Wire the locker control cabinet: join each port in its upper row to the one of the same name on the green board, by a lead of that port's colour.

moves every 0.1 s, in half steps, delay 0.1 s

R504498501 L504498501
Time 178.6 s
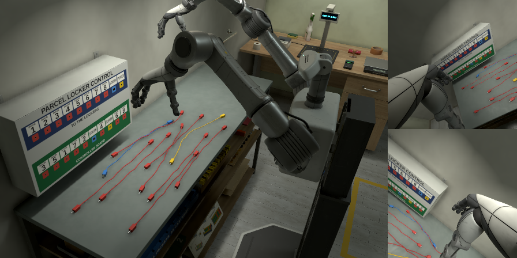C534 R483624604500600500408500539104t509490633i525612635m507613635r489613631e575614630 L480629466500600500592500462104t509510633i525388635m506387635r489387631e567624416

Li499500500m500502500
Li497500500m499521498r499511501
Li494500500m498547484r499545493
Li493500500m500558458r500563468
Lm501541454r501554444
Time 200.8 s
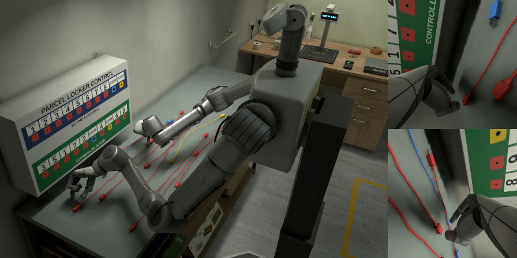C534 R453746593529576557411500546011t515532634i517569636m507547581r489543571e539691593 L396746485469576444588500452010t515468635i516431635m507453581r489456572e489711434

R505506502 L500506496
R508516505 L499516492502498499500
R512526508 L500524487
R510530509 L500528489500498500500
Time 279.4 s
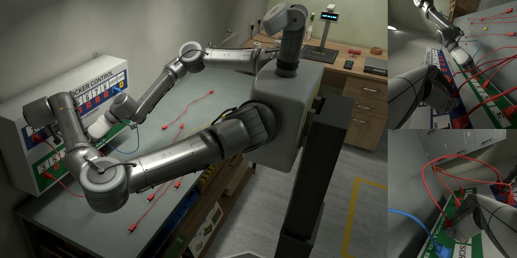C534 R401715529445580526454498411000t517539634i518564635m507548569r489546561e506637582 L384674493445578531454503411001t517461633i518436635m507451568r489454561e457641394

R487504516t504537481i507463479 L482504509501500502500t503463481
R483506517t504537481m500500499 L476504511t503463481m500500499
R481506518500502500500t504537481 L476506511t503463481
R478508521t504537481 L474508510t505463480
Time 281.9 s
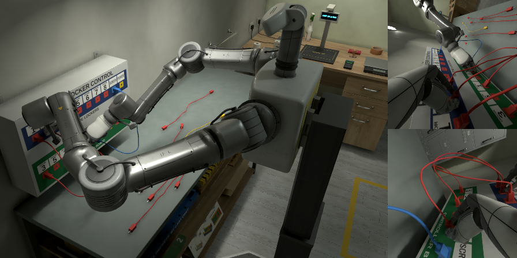C534 R401716530446579527453498412005t516537634i517566635m507548568r489546560e506637582 L383674494444577531454503411004t516463634i517433635m507451567r489454560e457640394

R553460487t499497500i500503500 L540472470t499503500i499497500
R578452479500502500500 L556474451t499504500m500500502r500501502
R590450473499504498500t500497500m500499505r500498505 L563480440499498498500i499500500m500501505r500502505
R598460470498506494500r500497507e513456529 L565496435499494496500t499502500i500501500m500501504r500503507
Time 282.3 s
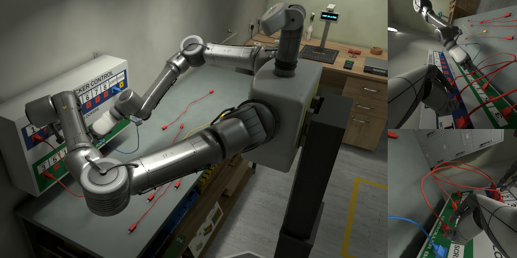C534 R409709528445579527453498412009t516534634i517569635m507548568r489546560e509631589 L389669488444577531454503411009t516465633i516430635m507451568r489454560e462636386

R599470467496510491500i500499500m500499509r500498508 L567512439499488496500t500502501m500501507r500502507
R600478465494514489500r500499506 L571526443499482496500i500501500m500500505r500500506
R600486460493518488500i499499500m500501504e503478503 L576534452498478494500m500500505
R601488462495518487500m500500502r500500502 L580536457499476492500m499499503e553460454
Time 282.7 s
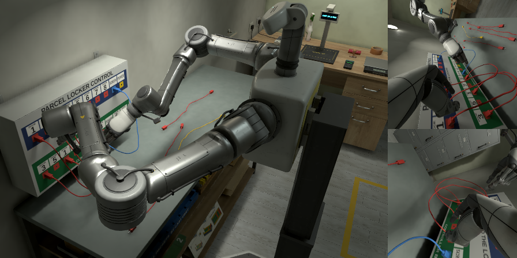C534 R432702520452583528446497416010t516532634i517569635m507547577r489543570e512623595 L404672474443579524464503407011t515468634i516430635m507453575r489457570e477626368

R600490465495520487500m500500502 L581540459498476490500m500500502r500500501
R593492480496522489500m500500502 L578536462498476490500m500500502
R588508501496524491500m500500502 L577546471496478491500m500500502
R577516529500526494500 L567544485497476493500
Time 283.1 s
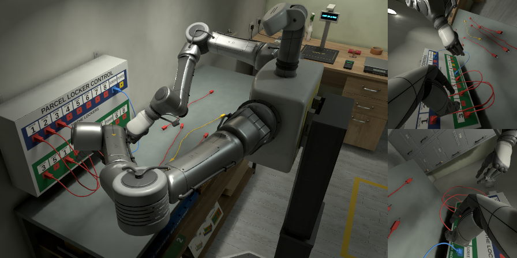C534 R450700514462587531436499423010t516532634i516569635m507547579r489543571e512622595 L419680466445582515479503402011t515468634i516430635m507453578r489456571e485620362

R570528555503528497500e516520526 L561548503498474494500m500500502
R562536573506530498500e520522531 L552550519499472498500
R559538583506532500500e523530534 L544550531501468502500
R559540583506532500500e528534534 L540552538500466504500
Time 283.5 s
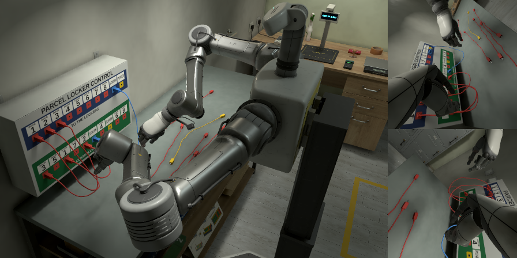C534 R464705524471588538422501437010t516532634i516569635m507547580r489543571e516626601 L431690465447584503497502400011t515468634i516430635m507453580r489456571e488629359

R560540584506532500500e530534534 L539552541500466504500
R560540584508532499500 L539552541498466505500
R560540584509534501500 L541552540498466505500
R560540584507534502500e536536533 L540550543498466505500
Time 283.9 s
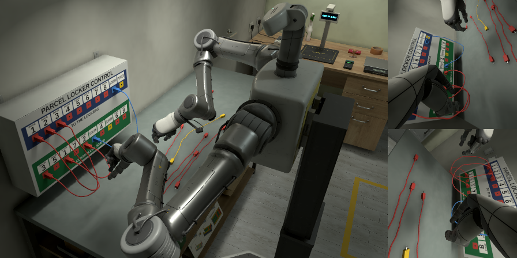C534 R478714543481586548409503459010t516532634i516569635m507547580r489543571e525636611 L439702472445583488525502403011t515468634i516430635m507453580r489456571e486668370

R558540585507532502500 L540552543498466505500
R558538585506532500500 L540554543498466505500
R558540585508532499500e547534534 L539554541498468505500
R560540584509532501500e547528534 L539554541498468505500
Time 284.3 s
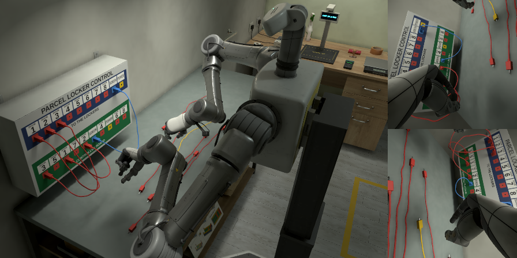C534 R488721558491584554402503478010t516532634i516569635m507547580r489543571e532641617 L446712479447582476545503411011t515468634i516430635m507453580r489456571e487688383

R560540584507532502500e550528530 L539554541498468505500
R557538583507532502500e552526532 L539554541497468503500
R555538584506532500500e554522529 L537552542496470501500
R557538583506530500500e552518525 L537552542496472500500
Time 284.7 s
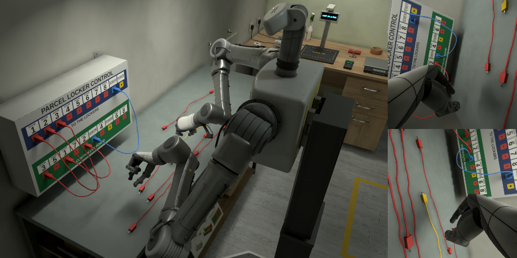C534 R501730576503581558400503501010t516532634i516569635m507547580r489543571e543647623 L454723487452580464564504423011t515468634i516430635m507453580r489456571e493705402

R557538583506530500500e554516525 L536554540496472500500
R556538581507532502500e554516525 L536554538496472500500
R557538583507532502500e553514521 L538552537496472500500e556544581
R555534578507530502500e549512518 L534548534496474500500e575546579
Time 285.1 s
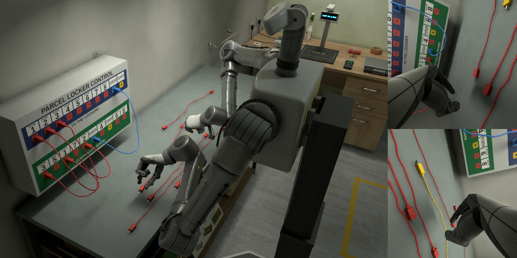C534 R513738594516579559403502523010t516532634i516569635m507547580r489543571e555651629 L462735495461579452579502438011t515468634i516430635m507453580r489456571e500715419

R548530570506526500500e544508515 L531544531496478501500e578538571
R537524552504520500500e531506510 L524536523496482501500e556524554
R524516536504514500500 L516524513498488501500e530512536
R513508518502508499500 L508514505500494500500
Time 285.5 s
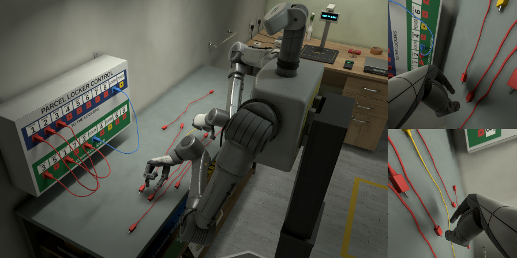C534 R524745610527577558409500542010t516532634i516569635m507547580r489543571e565653633 L469744502470577443589500454011t515468634i516430635m507453580r489456571e516723435

R506500504 L503504501500498500500
hold
L501498497
hold
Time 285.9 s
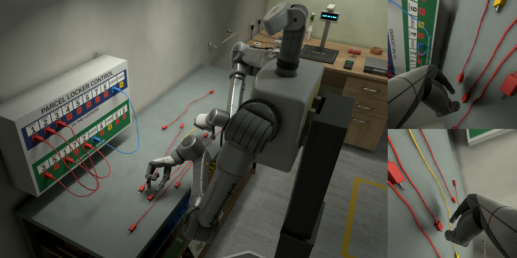C534 R525746611529577557410500544010t516532634i516569635m507547580r489543571e566652633 L469746503471577443589500455011t515468634i516430635m507453580r489456571e516724436

hold
hold
R496498495 L498500494
R495498493
hold
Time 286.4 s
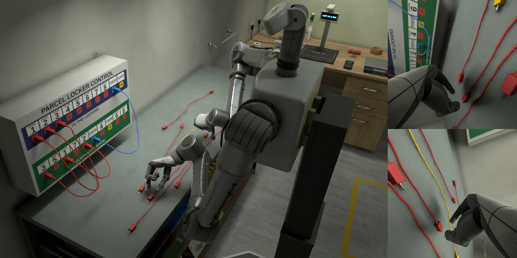C534 R524746611529577557410500544010t516532634i516569635m507547580r489543571e565653633 L469746502471577443589500455011t515468634i516430635m507453580r489456571e516724435

hold
hold
R503506503 L498508494
R505514507 L495518491500502500500e514504492
R504526509 L491528488500504500500e528506489
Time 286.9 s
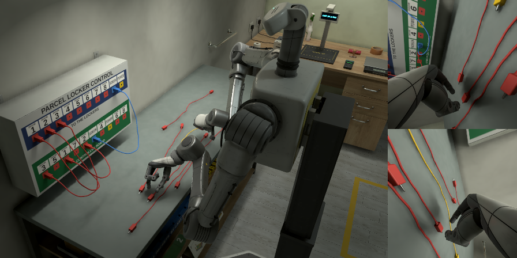C534 R524747612529577557410501544010t516532634i516569635m507547580r489543571e566653633 L469747502471577443589500455011t515468634i516430635m507453580r489456571e517724434

R504532509501500502500 L491532488e523504487
R504530505 L494532489500502500500
R502526499 L497526493t500498500i500501500
R499518498t500503501i500496501 L500520496t501495500i501504500
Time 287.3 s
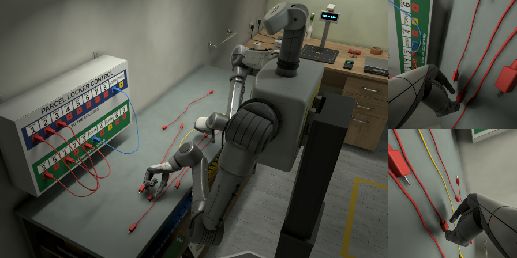C534 R525753613529577558410500545010t516532634i516569635m507547580r489543571e566656632 L467753500470576443588500453011t515468634i516430635m507453580r489456571e520724433

R501512497 L501512497
Rt501504500i501495500 L502504499t501496500i501504500
Rt501505500i501493500 Lt501496500i500504500
Rt501505500i501493500 L501500497t500500499i499500500
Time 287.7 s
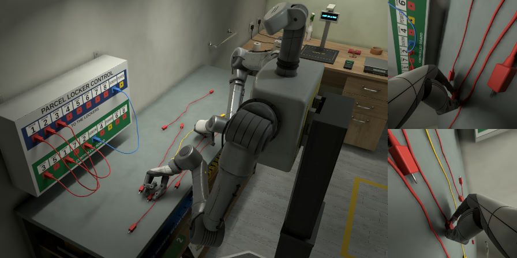C534 R525756613528577558410500544006t516535635i517566636m507547580r489543571e566658631 L467756500470576443588500453005t516464634i517434635m507453580r489456571e521724432

Rt500502499i501495498 Lt500494498i500506498m500500499r500500499
Rt501509497i502490496m500500498r500500499 Lt501488496i502512496m500500496r500500497
Rt502515494i503485493m500500496r500500497 Lt501483495i503516494
Rt501510497i501491497 Lt501484495m500500496r500500497
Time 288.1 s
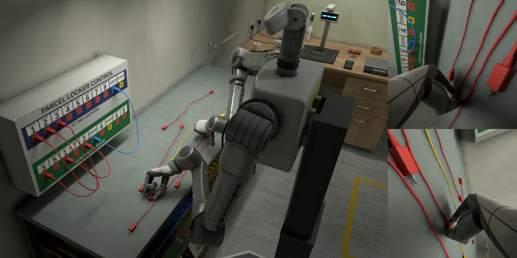C534 R525756613528577558410500544003t516535634i517563636m507547580r489543571e566658631 L467756500470576443588500453003t516463634i517436635m507453579r489456570e521725432

Rt501507498i501493498m500500497r500500497 Lt501484495m500500497r500500497
R501496497t501507498m500500497r500500497 L499496498t501484495m500500497r500500497
R499486498t500507498m500500497r500500497 L502486499t501484495m500500497r500500497
R499472496500498500500t500507498i501492497m500500497r500501497 L502472499502502499500t501485495m500500497r500499497
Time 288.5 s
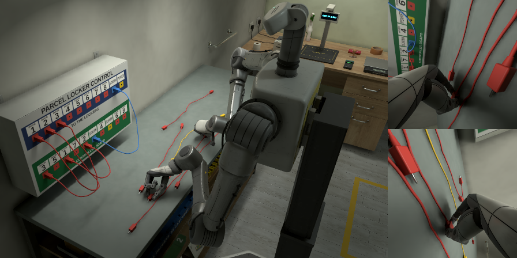C534 R525755613528577558410500544003t516536634i517563636m507547574r489544566e566658631 L467756500470576443588500453002t517462634i517436635m507453574r489456565e521724432

R500450496500492500500t501507498m500500497r500501497e502462512 L503452501502508499500t501485495m500500497r500499497
R501432491499486498500e507444519 L504432500501514497500t501485495m500500497r500499497
R498414488497478499500t501507498m500500497r500501498e522432524 L504416500500522496500t501485495m500500497r500499498e499500498
R493410481495470498500t501509497i501491497m500501497r500501498e546440525 L502410499502530495500t501485495m500499497r500499498e498500494
